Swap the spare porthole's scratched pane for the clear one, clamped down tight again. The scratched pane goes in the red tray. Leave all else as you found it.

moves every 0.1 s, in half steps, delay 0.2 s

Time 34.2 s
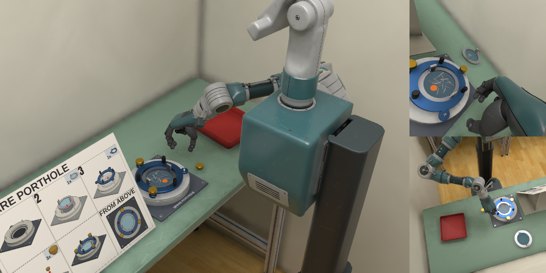C537 R486754574500600500406500535041t515519625i524574625m507574625r490540566l479539560e590700596

R405500475501524501500
R418506479501520501500
R430514483501516501500
R453526488501510501500e453512480
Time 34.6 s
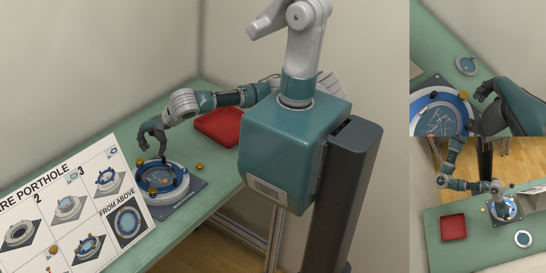C537 R464754570500600500414500551041t515519625i524574625m507574625r490540566l479539560e564711592

R479538493
R496538496500502500500
R501532499
R500518497
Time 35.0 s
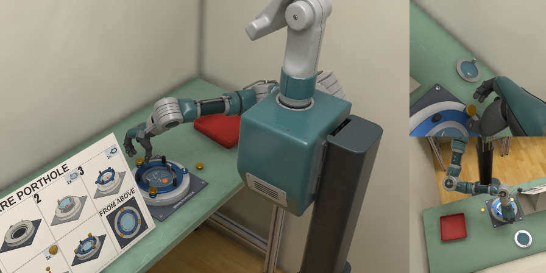C537 R456761568500600500418500557041t515519625i524574625m507574625r490540566l479539560e554715586

hold
hold
hold
R511500491501500501500
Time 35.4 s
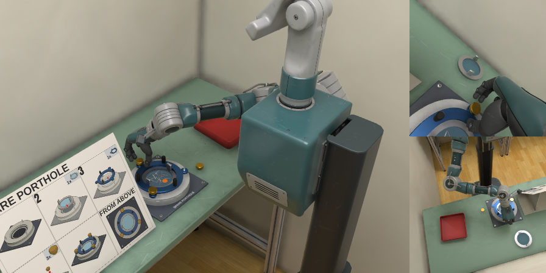C537 R456763568500600500418500557041t515519625i524574625m507574625r490540566l479539560e554716586

R521500484
R515500476
R499500472
R494500466
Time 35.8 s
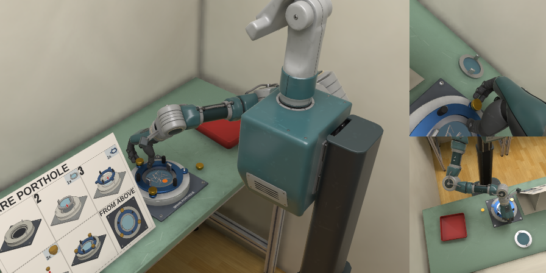C537 R459763566499600501418499557043t515519625i524576626m507577626r490540566l479539560e556717586

R498500465500498500500m500494499
R508500469m500491499
R516500477m500489498
R525500491m499488498
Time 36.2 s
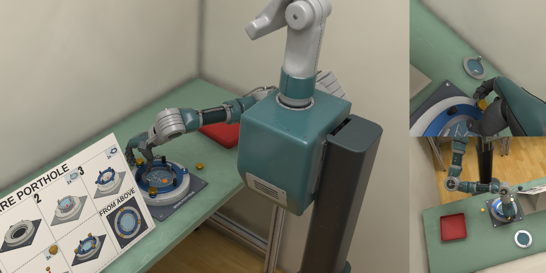C537 R458763561499600501418499557044t515519625i524574625m507582626r490540566l479539560e554718584

R528502502m498487497
R531502516m498488497
R529500528
R526502536m498499500e526486516
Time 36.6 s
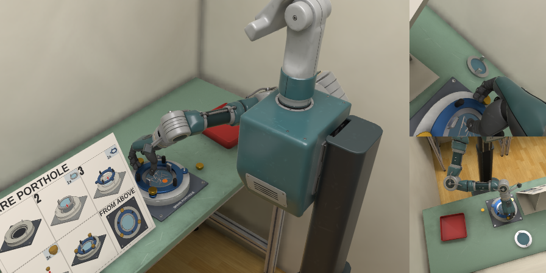C537 R461763558499600500416499555039t515519625i524574625m508571624r490540566l479539560e556719584

R516504532m499505502e520486514
R506504534m499506502e514488511
R498504534i499507501m500506502
R492502528i499511502m501505501
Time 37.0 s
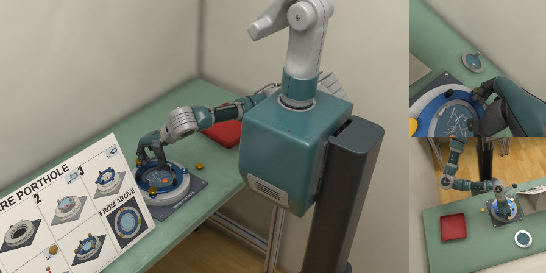C537 R466762565499600500417499556034t515519625i524566624m505569624r490540566l479539560e563716588

R483502520i500515502
R476502505i501516502
R471500489i501513501
R474498478i501506500
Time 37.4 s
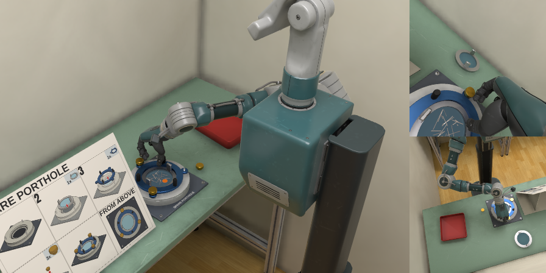C537 R465763570499600500418499557040t515519625i522574625m506574625r490540566l479539560e563715588

R477498475i501501500
R482498472i501498500
R485498469i500494500
R492498465i500493500
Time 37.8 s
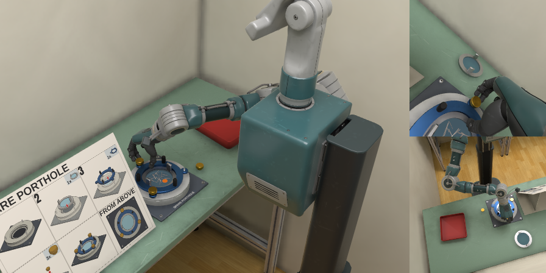C537 R459763566500600501418499557045t515519625i524581626m506576626r490540566l479539560e556717586

R498500465m501494499
R508500472
R517500480m500490498
R525500494m499490498
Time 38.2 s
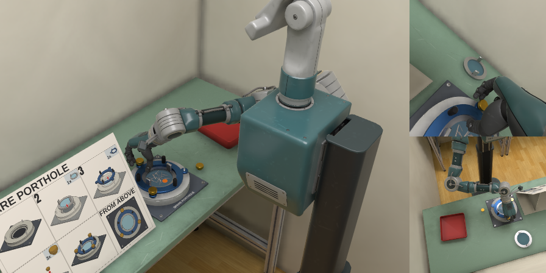C537 R458763560499600501417499556044t515519625i524575626m507580626r490540566l479539560e554718584

R530500504m498490498
R531500516m498491498e526490514
R529500528e527486518
R525504538
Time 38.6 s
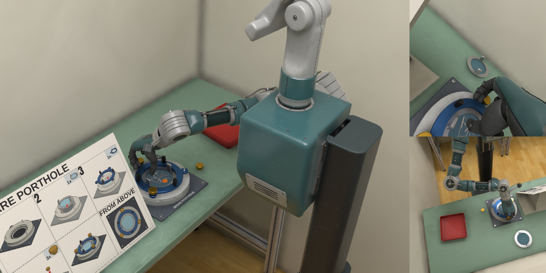C537 R462762559499600500416499555038t515519625i524575626m508569624r490540566l479539560e558718585

R518506536m498504502
R509506537m499505502
R501504534i499507501m500505502
R491504527i500512502m501505501
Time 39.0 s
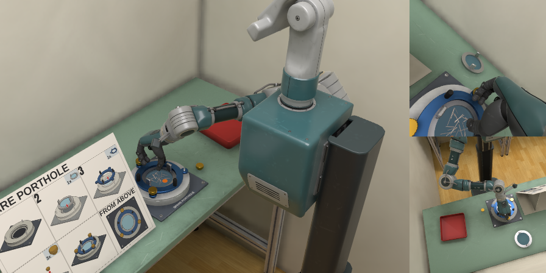C537 R466762565499600500417499556034t515519625i524565624m505570624r490540566l479539560e563716588

R483502517i500514502
R476502505i501516502
R473500491i502514501
R474498481
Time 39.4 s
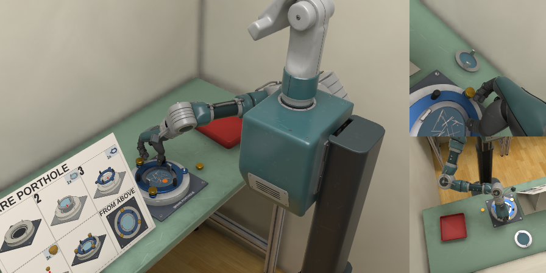C537 R464763570499600500418499557041t515519625i522575626m506574626r490540566l479539560e562715588

R478498474
R482498472i501497500
R487498471i500493500
R491498466i500493500
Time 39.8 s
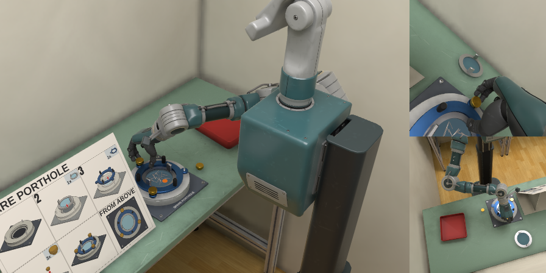C537 R459763566500600501418499557045t515519625i524582626m506576626r490540566l479539560e557716586

R498500465m501495499
R509500470m501492498
R517500480m500490498
R525500494m499489498e514494508
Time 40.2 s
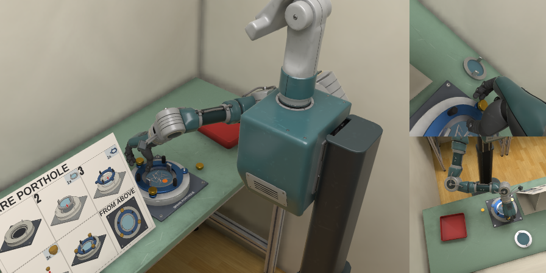C537 R457762561499600501417499556044t515519625i524575626m507581626r490540566l479539560e554718584

R530500504m499489498
R531500516m498490498
R530502526m498494498
R526504536
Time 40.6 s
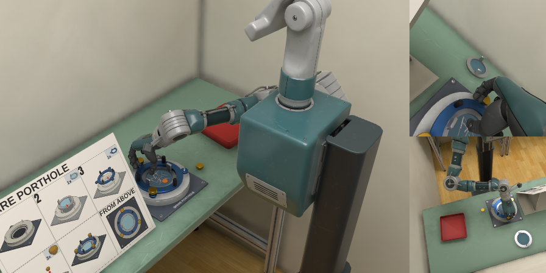C537 R462762559499600500417499555038t515519625i524575626m508569624r490540566l479539560e557718586

R519506535m498504501
R509506537i498502500m499505502
R501504534m500505502
R492504528i499511501m501505501
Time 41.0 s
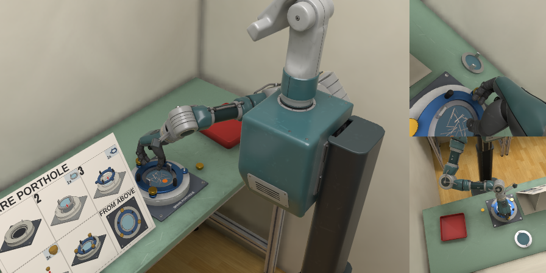C537 R466762564499600500417499555034t515519625i524567625m506569624r490540566l479539560e562716587

R483502520i500514502
R476502505i501516502
R473500491i502514501
R474498481
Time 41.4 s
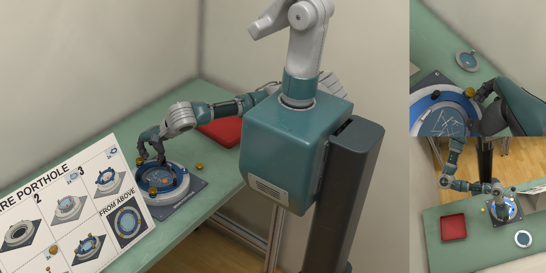C537 R464763570499600500418499557041t515519625i522575626m506574625r490540566l479539560e561715588

R477498478i502502500
R476502491i501497500
R476504508i500493500
R483504509
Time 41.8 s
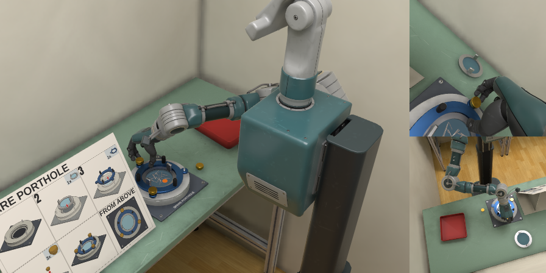C537 R458763567500600500418499557045t515519625i524581626m506575625r490540566l479539560e556717586

Ri499496500
Ri500498500
hold
hold
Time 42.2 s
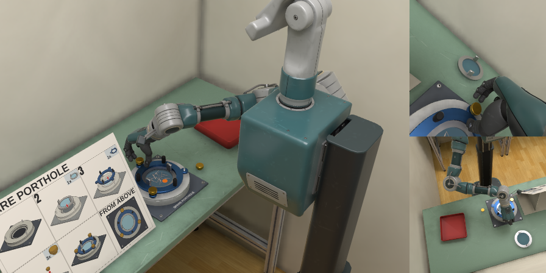C537 R456763568500600500417499556041t515519625i524575626m506575625r490540566l479539560e554717585

hold
R511494491
R521490484e510494507
R514492474501500499500
R498496470
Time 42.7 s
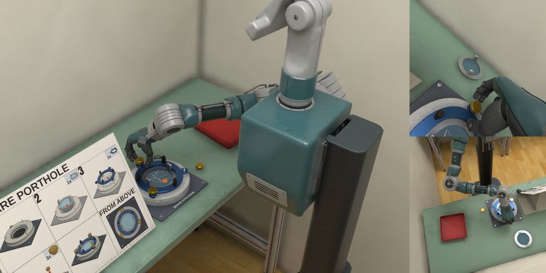C537 R458762567500600500418499557041t515519625i524574626m506575625r490540566l479539560e556716586

R494498466499500499500m500498500
R498500465m500495500
R506500470m500492499
R514502477m500490498
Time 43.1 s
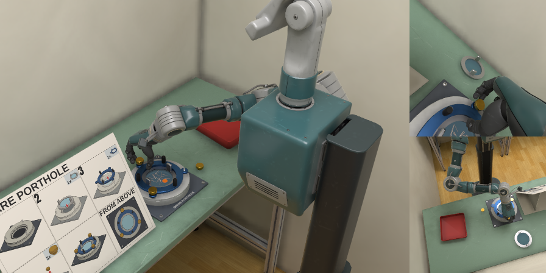C537 R458762563500600501418500557044t515519625i524575626m506581626r490540566l479539560e554717585

R522502488m500488498
R528502497m499486497
R533502509m498485497
R531500519m497487497
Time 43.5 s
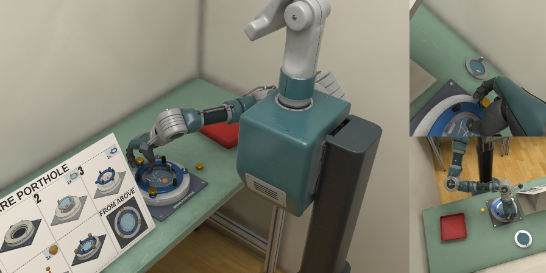C537 R460762559500600500417500555043t515519625i524575626m509579626r490540566l479539560e555718585

R524494521m497493498
R511492508m498501500
R501484499m500506502
R494480500m501508502
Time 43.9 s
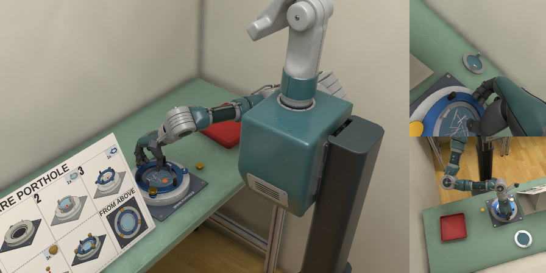C537 R465761562500600500417500556036t515519625i524573625m506565623r490540566l479539560e560717586

R480488509m501507502
R468498522e480488503
R461504529
R462504531
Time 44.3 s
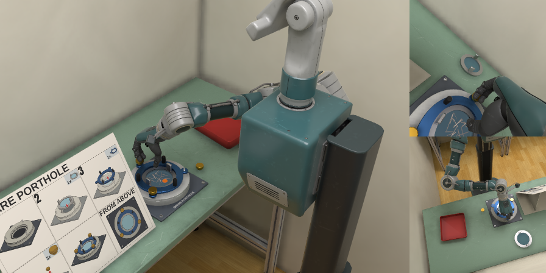C537 R462759564500600500418500557040t515519625i524574626m506574625r490540566l479539560e557716587

R476516516
R490524504
R501522499
R503508497
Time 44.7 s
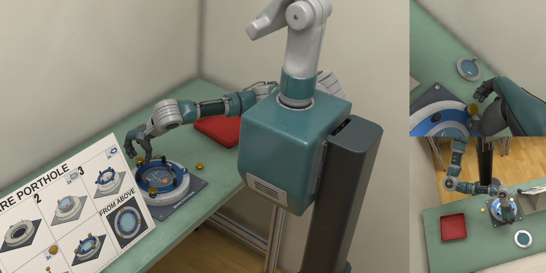C537 R456762568501600500418500557040t515519625i524574626m506574625r490540566l479539560e554715586

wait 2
R500498497
hold
R501496496
R501498496
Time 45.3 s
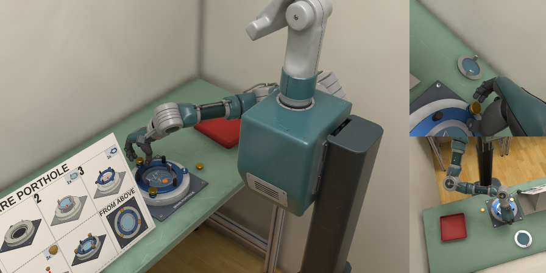C537 R456763568500600500418500557040t515519625i524574626m506574625r490540566l479539560e554716586

hold
hold
Rt500507500i500494500m500495500
hold
Rt500506500i500494500m500494500
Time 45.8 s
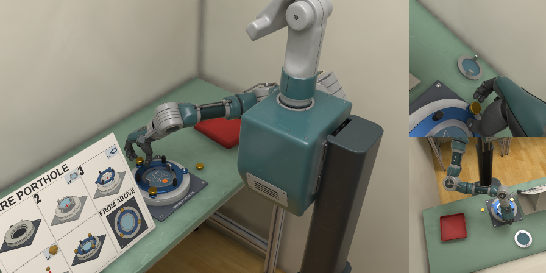C537 R456763568500600500418500557040t515519625i524574626m506574626r490540566l479539560e554716586

Rt500505500i500494500m500494500
Rt500505500i500494500m500494500
Rt500505500i500494500m500494500
Rt500500499i500499500m500494500
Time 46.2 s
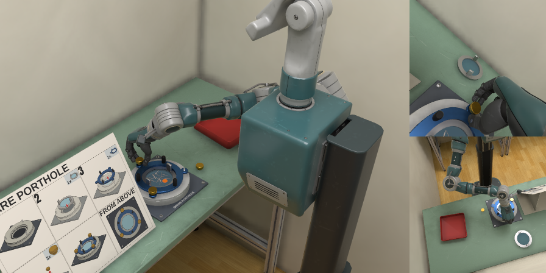C537 R456763568500600500418500557022t515528625i524565626m506565626r490540566l479539560e554716586

Rt500505499i499497499m500498499
Rt501511497i499495498m500496497r500500498l500501498
Rt501514496i499493498m500495497r500500497l500500497
R500498497500482500500r500500497l501500497
R500498497500454500500t501513497i499492498m499494498r500500497l501500497
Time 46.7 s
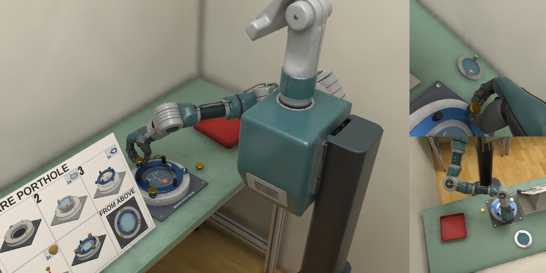C537 R456763568500600500418500557019t515529624i524564626m507563625r490540564l479539558e554716586

R500498497500428500500r500500497e529460533
R500498497500412500500m499493498r500500497l500500498
R501498496500408500500t501515495i498491497m500493497r500500497l500500498e509438537
R501498496500412500500l500500498
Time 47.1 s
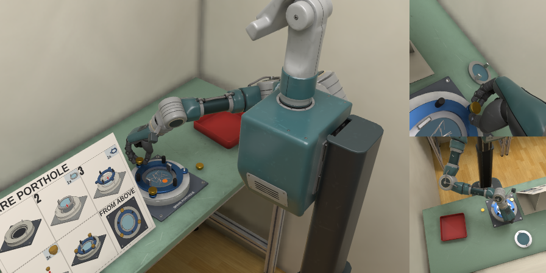C537 R456763568501600500401501516019t515530625i524563626m506563625r490540560l479539555e559709591

R500498497500416500500r500501497l500501498
R500496497500418500500t502514496
R500496497500418500500
R501496496500416500500r499501499l500501499
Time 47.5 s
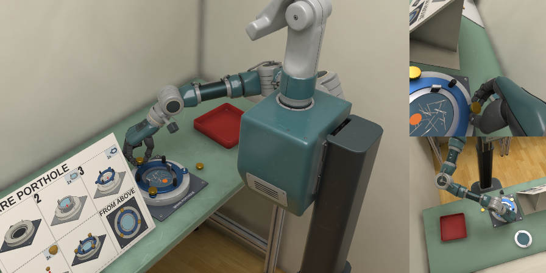C537 R456763568501600501410501457019t515530624i524563625m506563625r490541557l479540552e556701595

R501496496500408500500
R501496496500396500500
R501496496500388500500t501515496r500502499l500501499
R501498496500386500500
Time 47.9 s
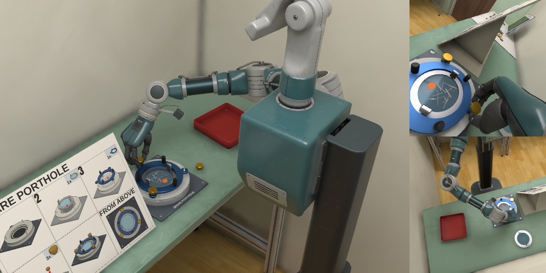C537 R456763568500600501454501411019t515530624i524563625m506563625r490542556l478541551e545701591

R503498494501386499500e381468439
R503498494501386499500
R503496494501394499500
R503496494501408499500
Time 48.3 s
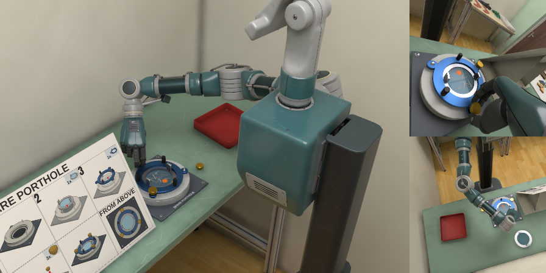C537 R456763568499600500532500405019t515529624i524563625m506562625r490543556l478542550e523696579

R503494494504436498500
R503488497503468500500
R503486497
Re494490497
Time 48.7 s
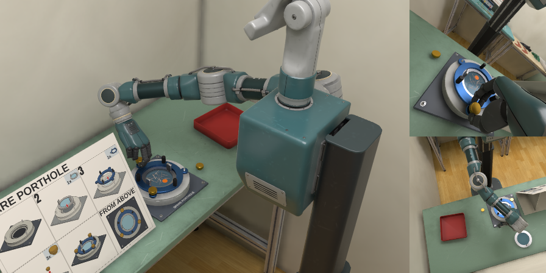C537 R456762568500600500570500429019t516529625i524563625m506562625r490543556l478542550e513694571

hold
hold
R501496496501504499500
R503478497501518499500
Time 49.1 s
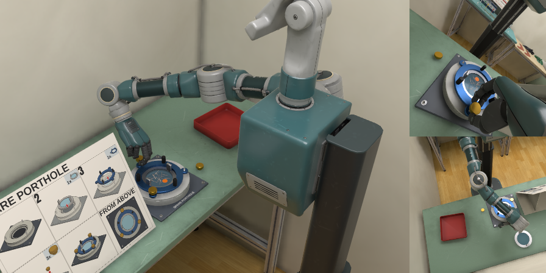C537 R456761568500600500572500430019t515529625i524563625m506562625r490543556l478542550e512692571

R506460500500536500500
R517460508501556501500
R529472516501570501500
R537486522499576501500e596510570
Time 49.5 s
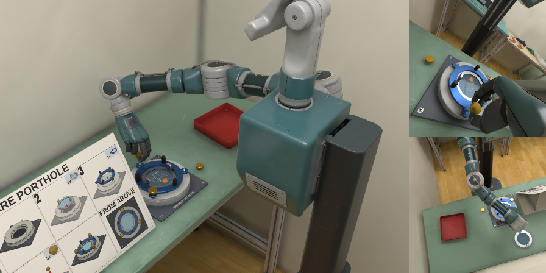C537 R457755569500600501554501416019t515529625i524563625m506562625r490543556l478542550e519691578

R540494525499578501500t500516495i499493498m500495498e602508564
R540498525499580501500
R540498525499580501500
R540500525499578501500
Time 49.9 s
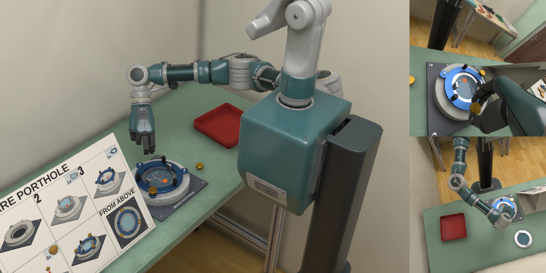C537 R465753574500600501502501400018t514530624i524563625m506563625r490543556l478542550e540693592

R540500525499578501500
R537498525499578501500e602492523
R537498522499578501500
R536498520500578500500t503514496i498492498m500493498
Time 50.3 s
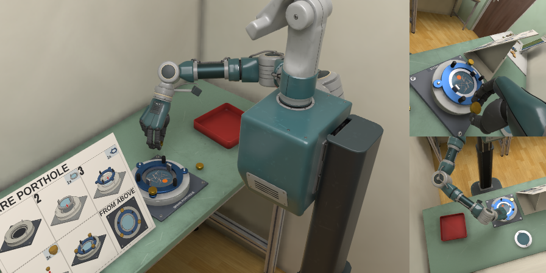C537 R472753579500600501455501411018t514530624i524563625m506563625r490543556l478542550e557695597

R536500520500578500500
R534498522499578501500
R536500520499578501500
R534502519500578500500
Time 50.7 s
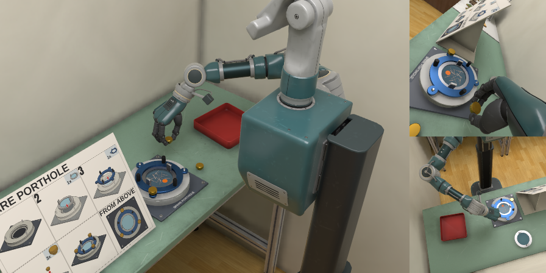C537 R480753585500600501411500454019t515530624i524563626m506563625r490543556l478542550e580690600

R532506519500576500500
R526528516499566501500
R520550514499552501500
R513566507500530500500e501524493
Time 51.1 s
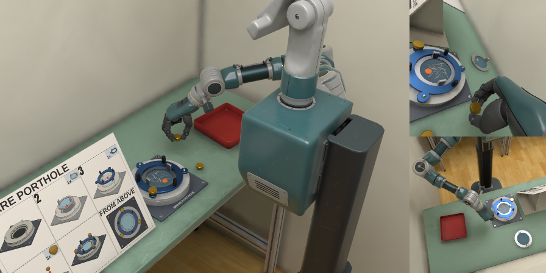C537 R486755589500600501400500499019t515530624i524563626m506563625r490543556l478542550e589689600

R504568501
R500560500
R500550497
R500536497
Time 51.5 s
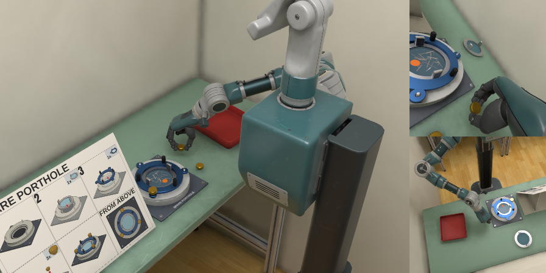C537 R488769591500600500402500518019t515530624i524563626m506563625r490543556l478542550e590695598

R501526496
R500512497
hold
hold
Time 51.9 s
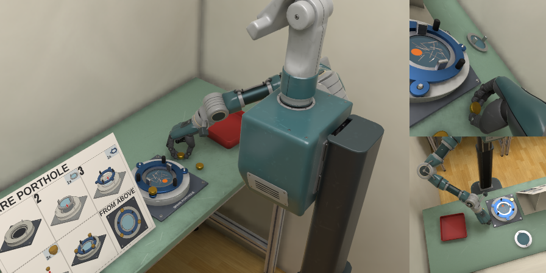C537 R488775591500600500402500517019t515530624i524563626m506563625r490543556l478542550e589697597

hold
Rt501507498i499496499m500497499
Rt500499500i500499500m500499500
Ri500501500m500501500
Rt500499500i500502500m500502500
Rt500499500i500503500m500503500
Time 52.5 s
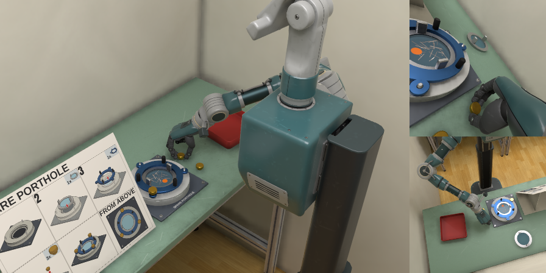C537 R488775591500600500402500517021t515528624i524564626m506563626r490543556l478542550e589698597

Rt500498500i500503500m500503500
Rt500492500i500508500m500508500r500498504l500499503
Ri500508500m500508500r500499503
Rr500498507l501498506
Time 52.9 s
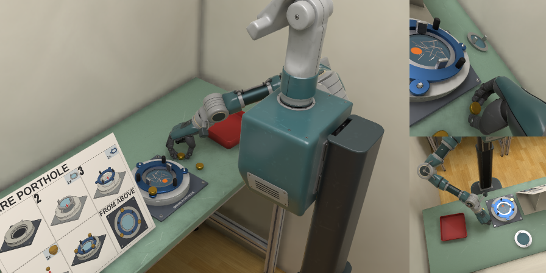C537 R488775591500600500402500517026t515526624i524567626m506567626r490543556l478542551e589698597

Rr500499504l501499503
Rr500500504l501498503
Rr500500502l501499503
Rr500500502
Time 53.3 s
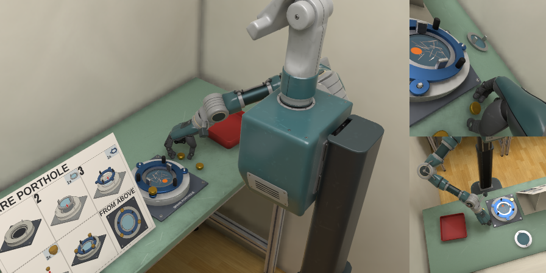C537 R488775591500600500402500517040t515519624i524575626m507574626r490541562l478540556e589698597

Rr500500502
Rr500499501l500500501
Rr500499501
R500488497
R501470496
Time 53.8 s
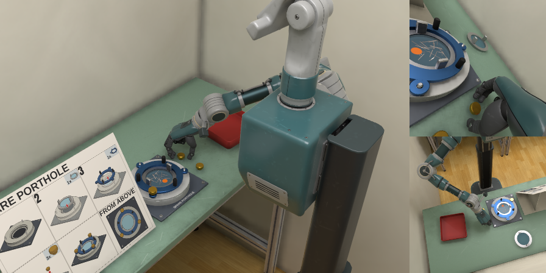C537 R488775591500600500402500517040t515519624i524575626m507574626r490541565l479539559e589698597

R500446497501502501500
R498424496500504500500
R497414483499506501500
R489418459499510501500
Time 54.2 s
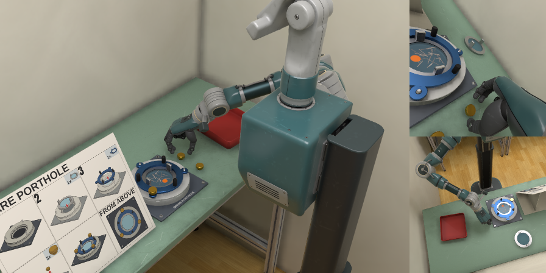C537 R488766591500600500402500519041t515519624i524575626m507574626r490540566l479539559e591694598

R480442431497514500500e476498505
R467470407496518502500e452522501
R462494392496520502500e436542494
R462502386496522502500e426554487
